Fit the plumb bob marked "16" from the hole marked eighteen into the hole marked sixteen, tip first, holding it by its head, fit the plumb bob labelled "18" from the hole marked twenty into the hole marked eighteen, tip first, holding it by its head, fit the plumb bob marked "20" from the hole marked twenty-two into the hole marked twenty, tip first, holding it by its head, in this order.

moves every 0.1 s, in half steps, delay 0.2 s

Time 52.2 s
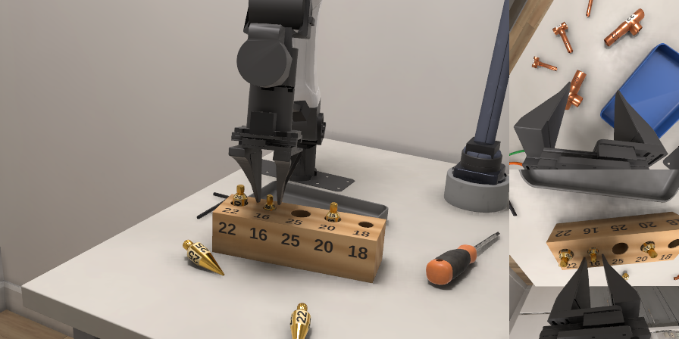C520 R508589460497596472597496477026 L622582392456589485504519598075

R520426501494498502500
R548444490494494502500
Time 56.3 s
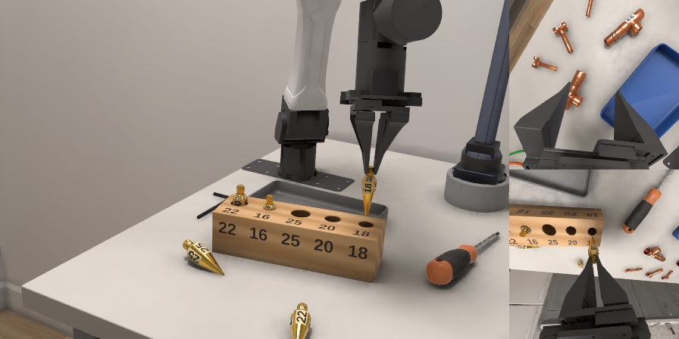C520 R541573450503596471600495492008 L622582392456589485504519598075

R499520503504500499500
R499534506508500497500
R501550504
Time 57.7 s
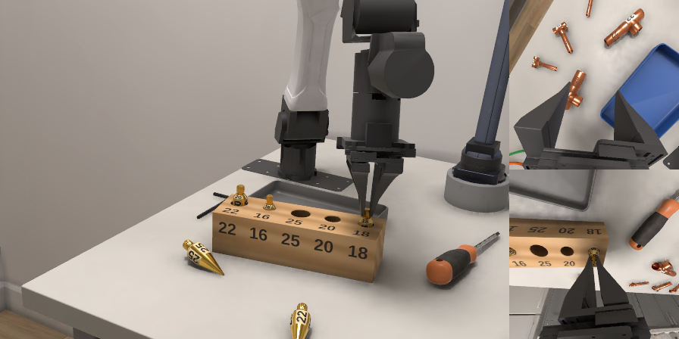C520 R541588450504596474599494492008 L622582392456589485504519598075

hold
R499510498
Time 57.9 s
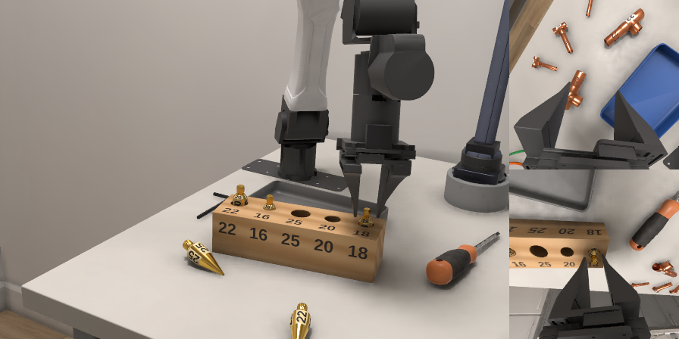C520 R541588450504597474599494492026 L622582392456589485504519598075

hold
hold
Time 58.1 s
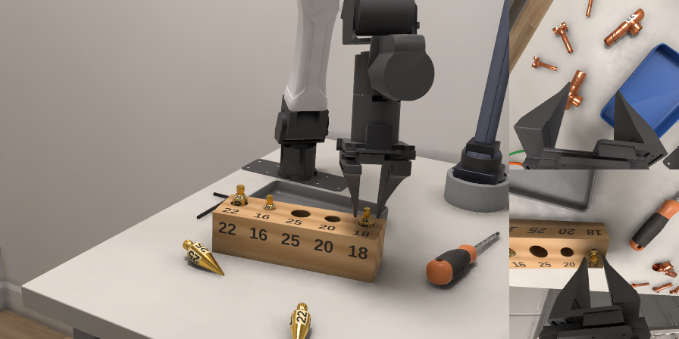C520 R541588450504597474599494492026 L622582392456589485504519598075

R501486502500500500500
R503460505
R495434508497502499500
R482422509
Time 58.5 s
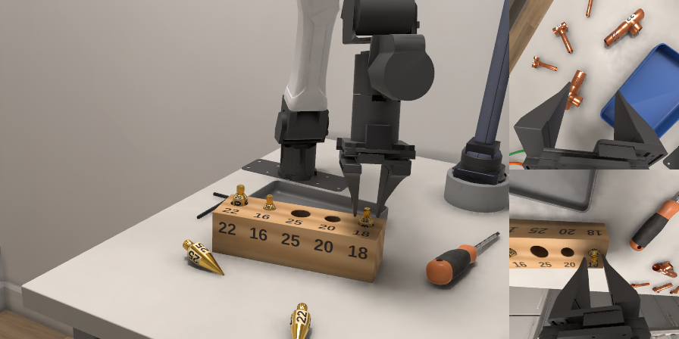C520 R541587451504597475600494492026 L622582392456589485504519598075

R457438521494506499500
R425464532496512501500
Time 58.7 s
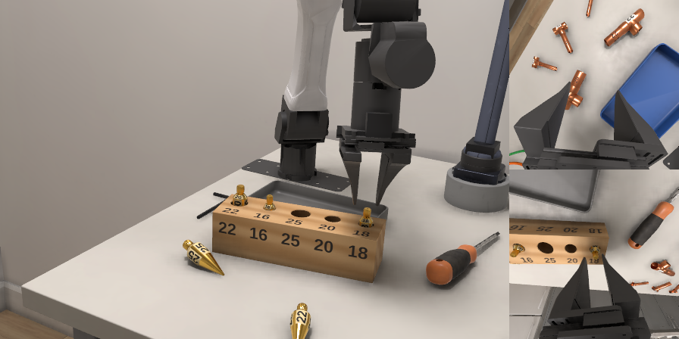C520 R540582452504597476599494491026 L622582392456589485504519598075

R404484536496516501500
R396498542496516501500
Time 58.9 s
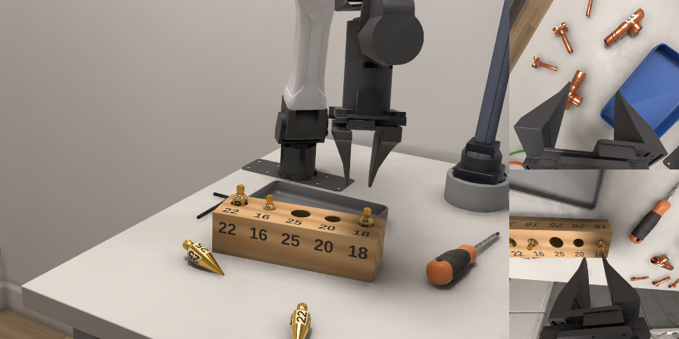C520 R536578454503597475599494489026 L622582392456589485504519598075

R394506538496516501500
R395508537494516502500
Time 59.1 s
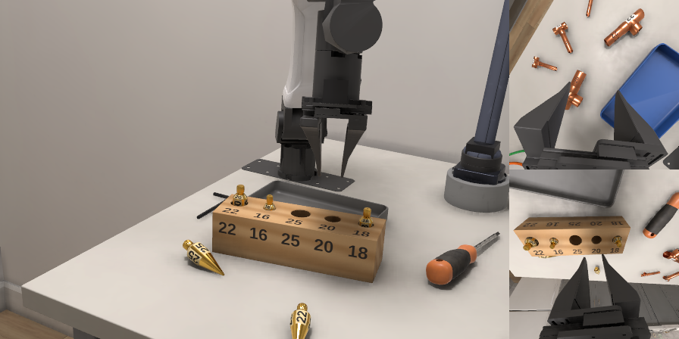C520 R526576457501596474599495484026 L622582392456589485504519598075

R403504535494514502500
R414500532496514501500
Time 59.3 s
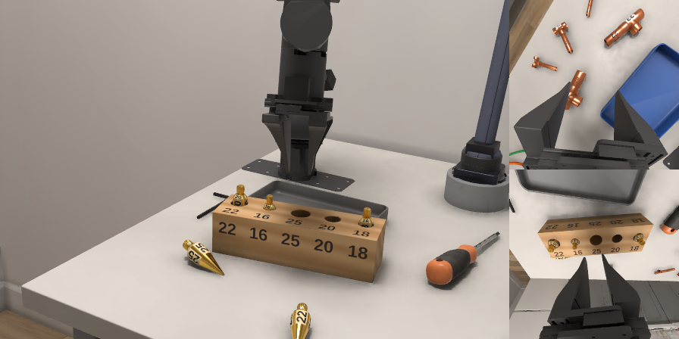C520 R516577460499596473597495478026 L622582392456589485504519598075

R434496524496510501500
R454496518496508501500
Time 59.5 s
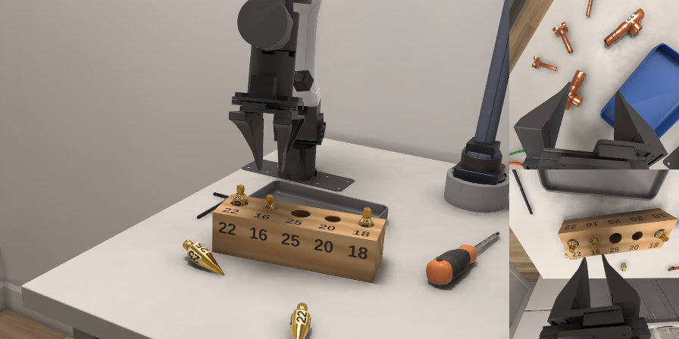C520 R506578464497596472596496474026 L622582392456589485504519598075

R474498512
hold
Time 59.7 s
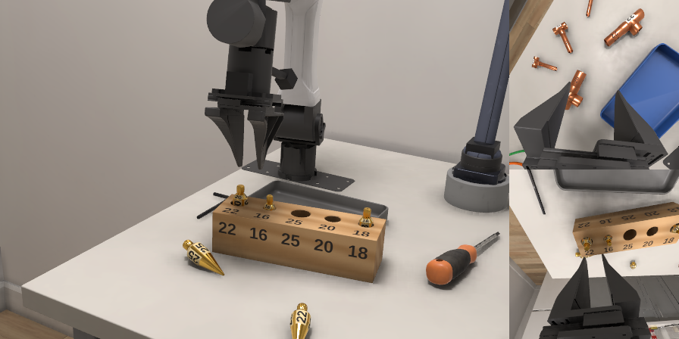C520 R501578466496596471595496470026 L622582392456589485504519598075

hold
hold
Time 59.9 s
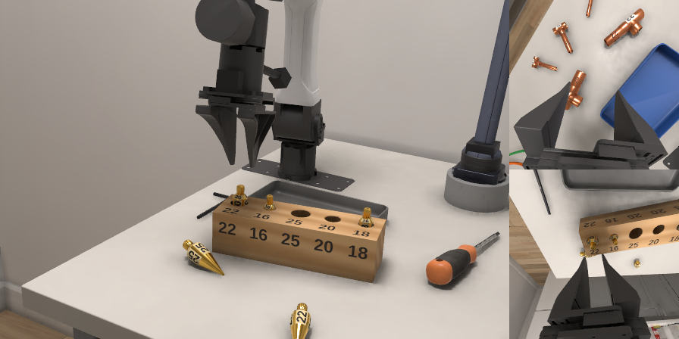C520 R499578467495596471595496469026 L622582392456589485504519598075

R499516496500500500500
R497534492501500502497
R496546493501502502500
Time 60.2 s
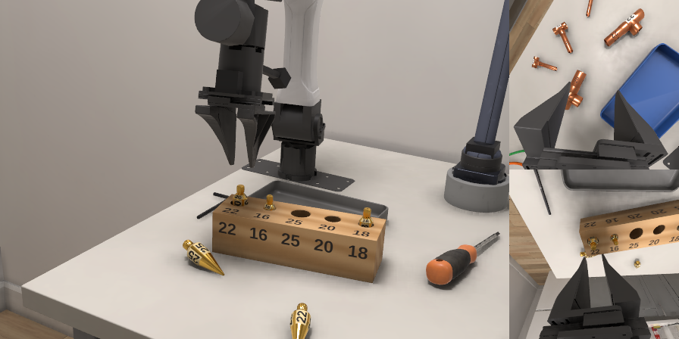C520 R498578467495596471595496469026 L622582392456589485504519598075

R497550495
R498546497
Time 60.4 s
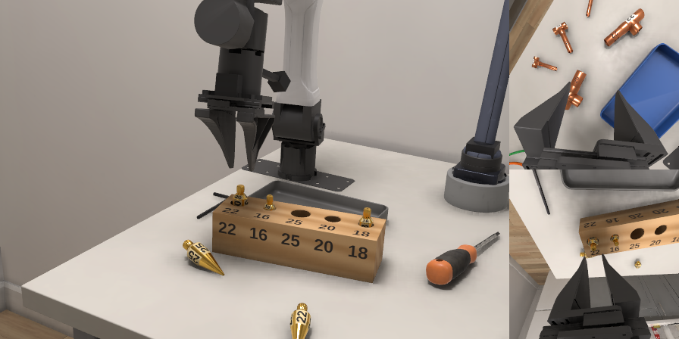C520 R498580466494596471595496469024 L622582392456589485504519598075

R499536498503502501494
R501524497
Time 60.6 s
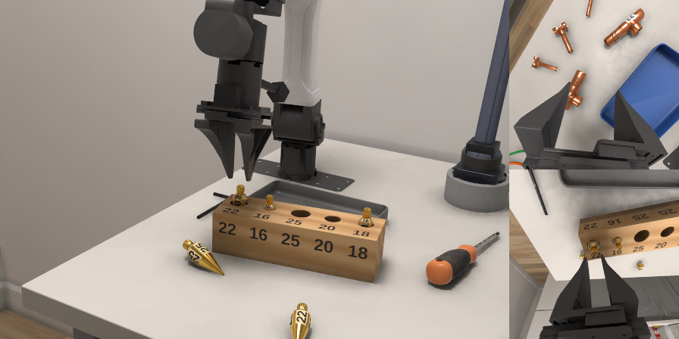C520 R498583465494595471595496468023 L622582392456589485504519598075

hold
hold
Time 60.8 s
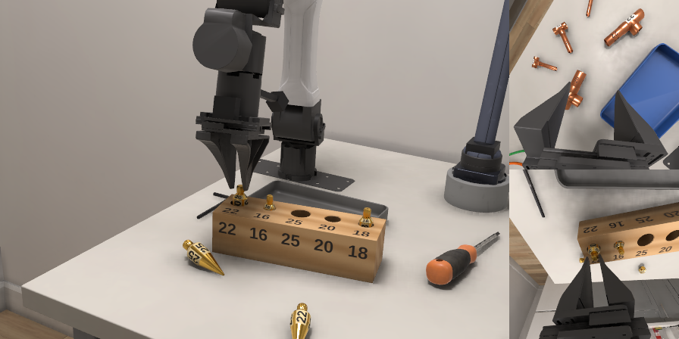C520 R498586465494595471595497468017 L622582392456589485504519598075

R501510502
R501510502503500498483
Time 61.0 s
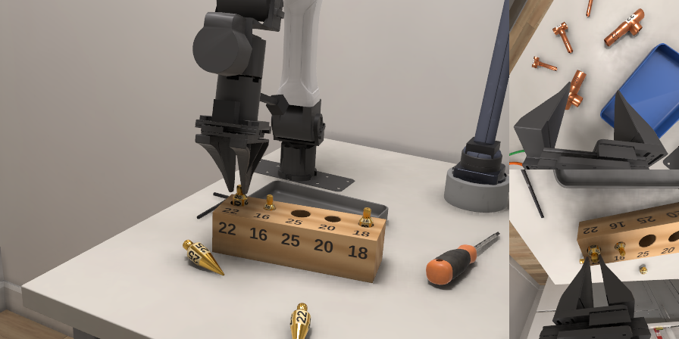C520 R498587465493595471595497468017 L622582392456589485504519598075

hold
hold
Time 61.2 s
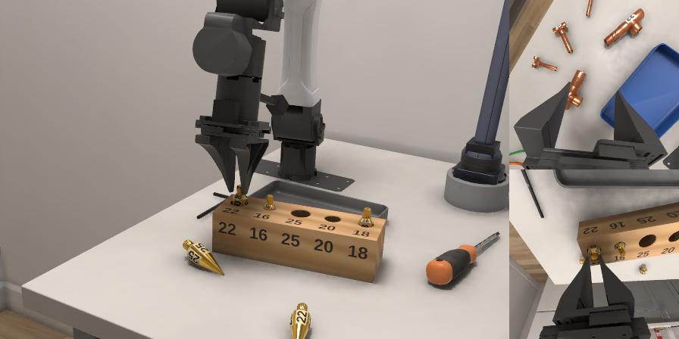C520 R498587465493595471595497468010 L622582392456589485504519598075

R501510502503500501500
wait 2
R499486498500498500500
R498462497498498501500
R499436496497498502500
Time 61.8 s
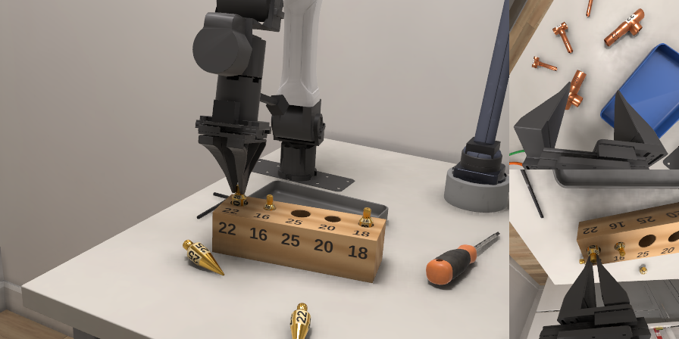C520 R498587465494595471595497468009 L622582392456589485504519598075

R503420493
R513412491497498502500
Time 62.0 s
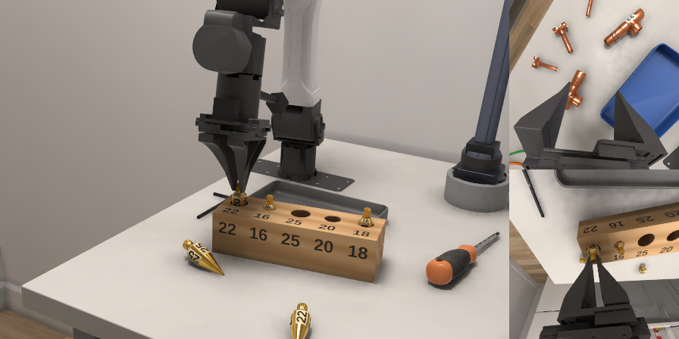C520 R498585465494596471595496468009 L622582392456589485504519598075

R530414490498496501500
R559432481498490501500
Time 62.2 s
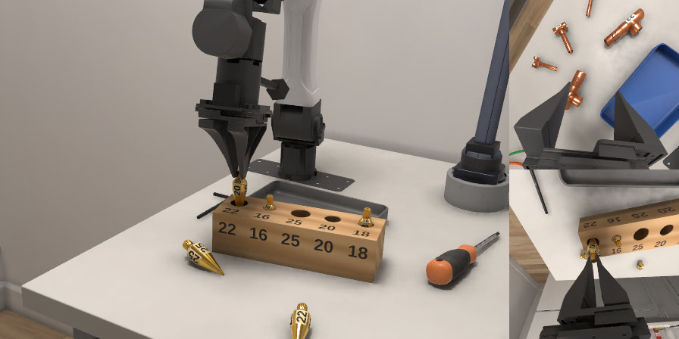C520 R498580465494596472595496468009 L622582392456589485504519598075

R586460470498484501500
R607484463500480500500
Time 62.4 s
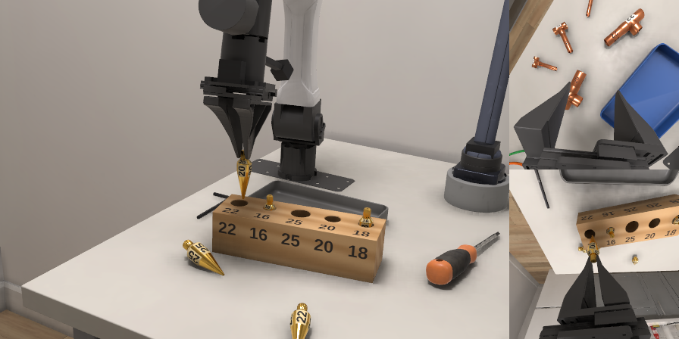C520 R500572464494596471595497470009 L622582392456589485504519598075

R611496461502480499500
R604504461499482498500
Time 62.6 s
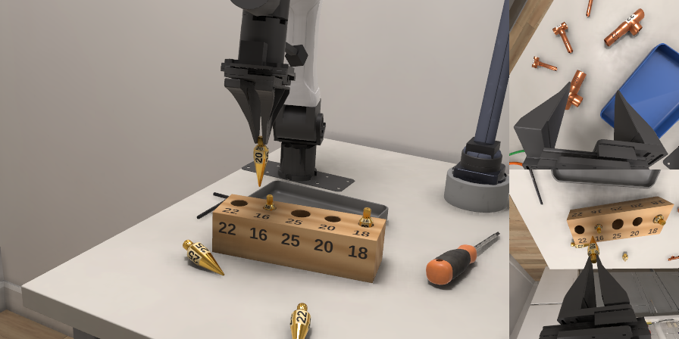C520 R508568462496595470597496475009 L622582392456589485504519598075

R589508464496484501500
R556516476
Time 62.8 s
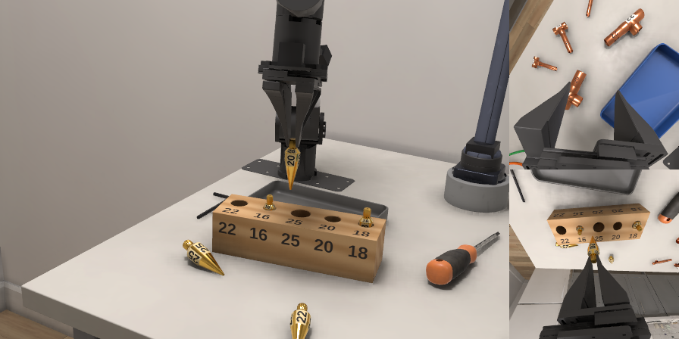C520 R518568458498596471598496481009 L622582392456589485504519598075

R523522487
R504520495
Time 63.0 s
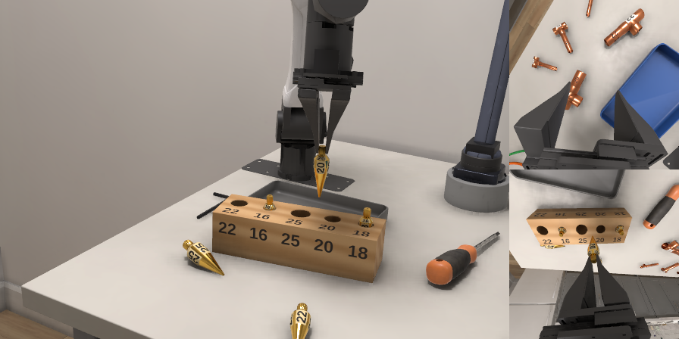C520 R527569456500595470599495487009 L622582392456589485504519598075

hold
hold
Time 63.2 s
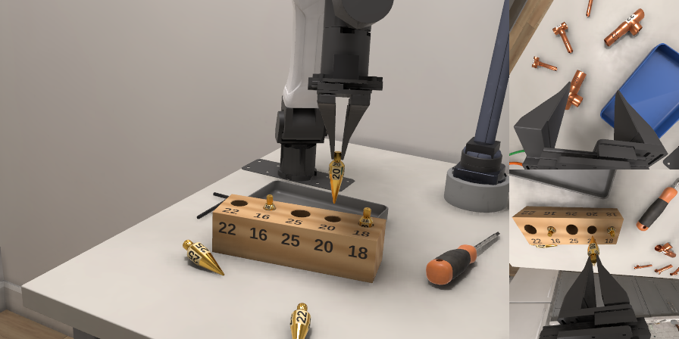C520 R530570454501595469599495488009 L622582392456589485504519598075

R498500497498500501500
hold
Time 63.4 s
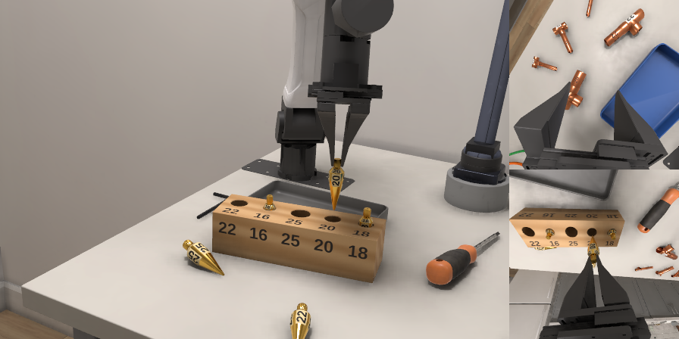C520 R530572454501595469599495489009 L622582392456589485504519598075

hold
R498516497502500499500
R498534497506500498500
R497550495
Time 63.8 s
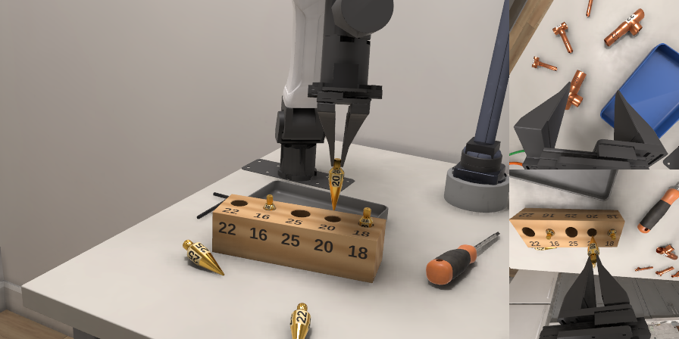C520 R530572454501595470599495489009 L622582392456589485504519598075

R496558493
R497554495
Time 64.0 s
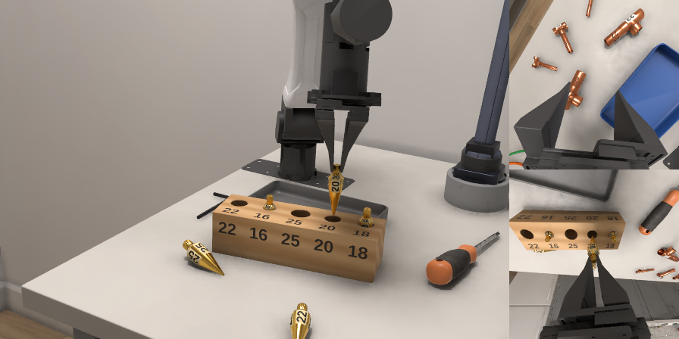C520 R530575454502596471599495489009 L622582392456589485504519598075

R498548497
R499540498
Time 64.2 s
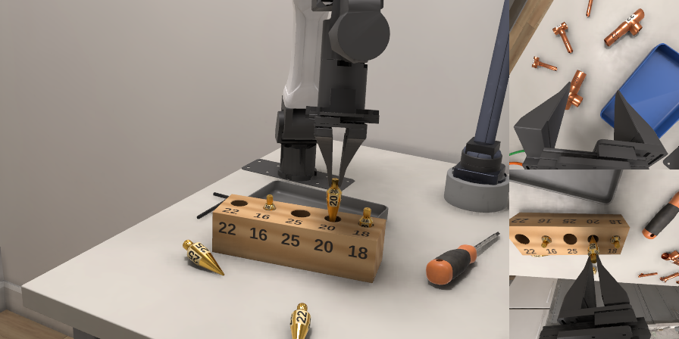C520 R530580454501596472599495488009 L622582392456589485504519598075

R500534500
R498524501
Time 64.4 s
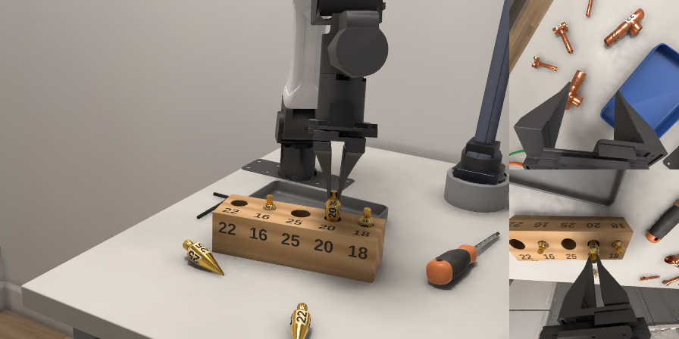C520 R530584453501596472599495488009 L622582392456589485504519598075

hold
hold
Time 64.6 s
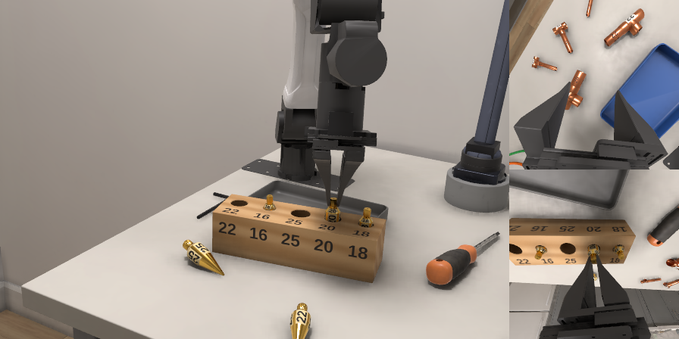C520 R530586454502596472599495488009 L622582392456589485504519598075

hold
R499508498503500501517
hold
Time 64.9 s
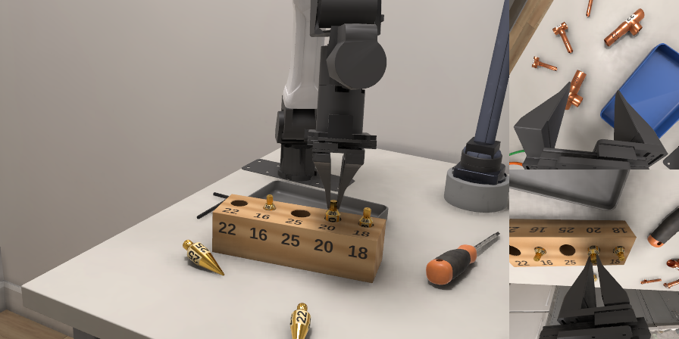C520 R530587454502596472599495488009 L622582392456589485504519598075

hold
hold
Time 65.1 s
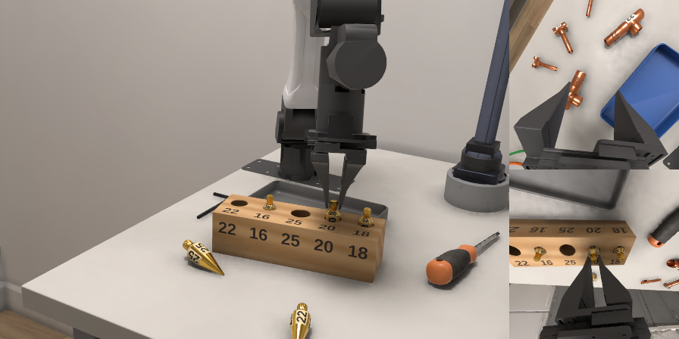C520 R530587454502596472599495489024 L622582392456589485504519598075

hold
hold
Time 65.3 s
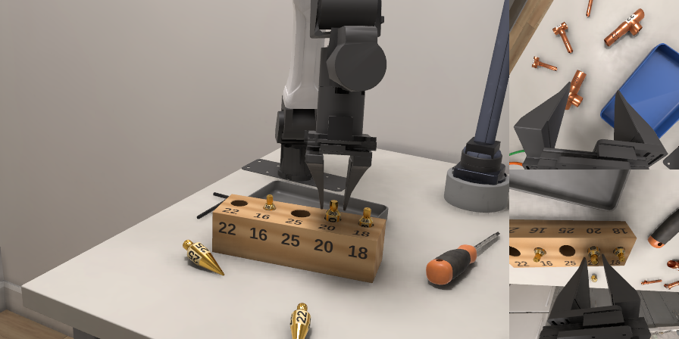C520 R530587454502596472599495488026 L622582392456589485504519598075

R499480503500500500500
R500454507498500501505
R498430508
R500416507496502501521
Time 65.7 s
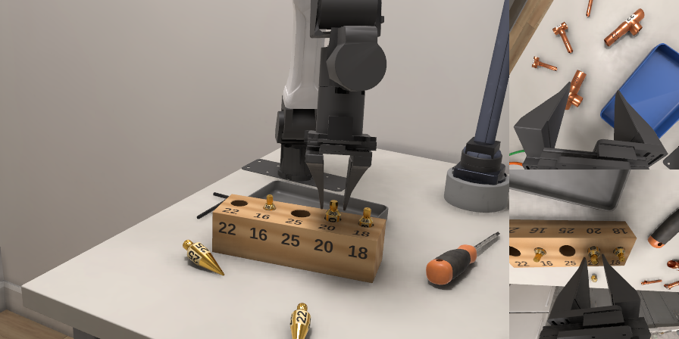C520 R530587454502596473599495489026 L622582392456589485504519598075

R502402511
R505398516496502501509
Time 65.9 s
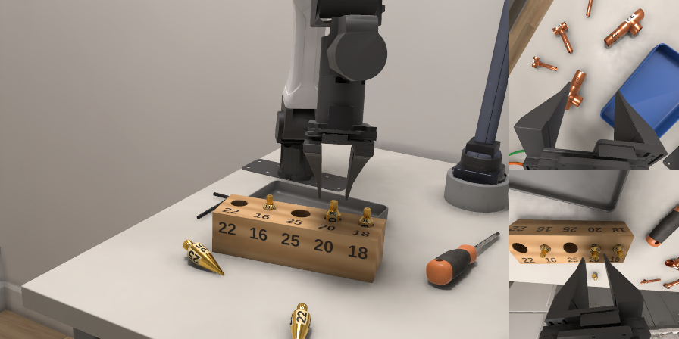C520 R530582455501597474599496489031 L622582392456589485504519598075

R505416516
R505444511500500500500
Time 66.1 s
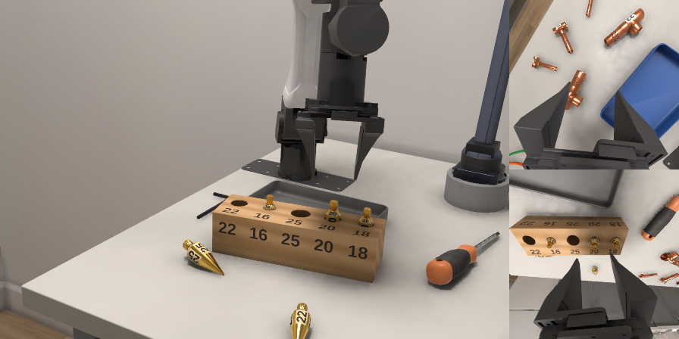C520 R530575456501596474599495488051 L622582392456589485504519598075

R502468506
hold
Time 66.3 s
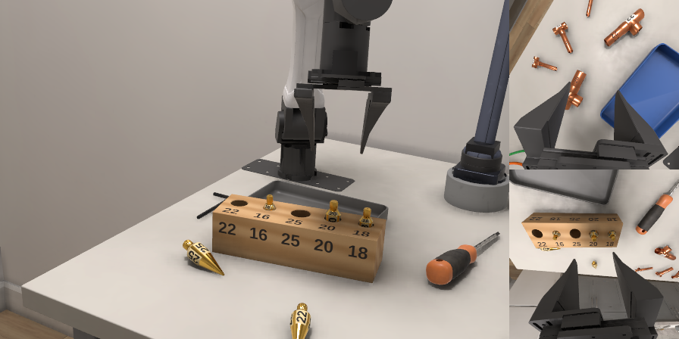C520 R531567457501596473599495488060 L622582392456589485504519598075

hold
hold
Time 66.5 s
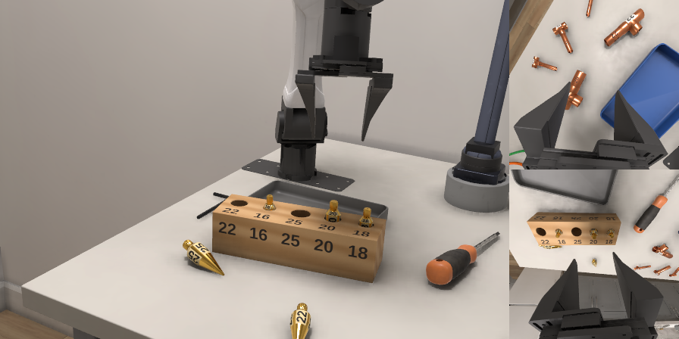C520 R531564458501596474599495488060 L622582392456589485504519598075

hold
hold
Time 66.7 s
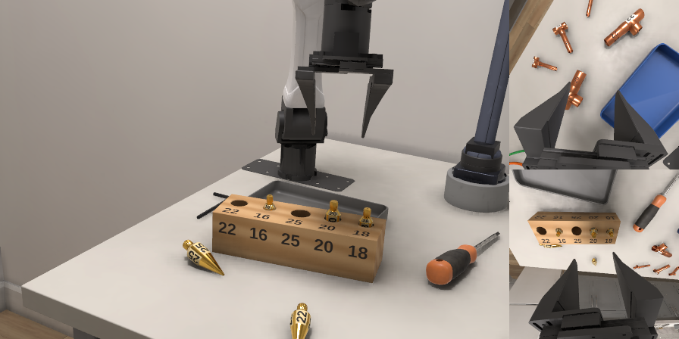C520 R531563458501596473599495488060 L622582392456589485504519598075

hold
hold
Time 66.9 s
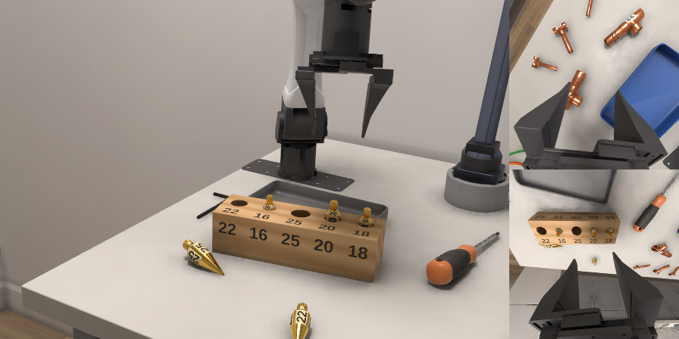C520 R531563458501596473599495488060 L622582392456589485504519598075

hold
hold
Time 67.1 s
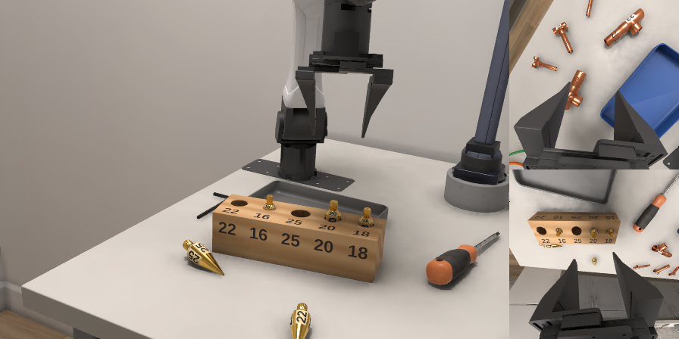C520 R531563458501596473599495488060 L622582392456589485504519598075

hold
hold
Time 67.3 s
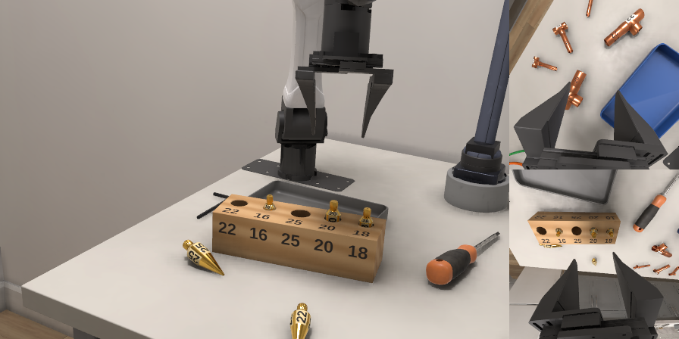C520 R531563458501596473599495488060 L622582392456589485504519598075

done
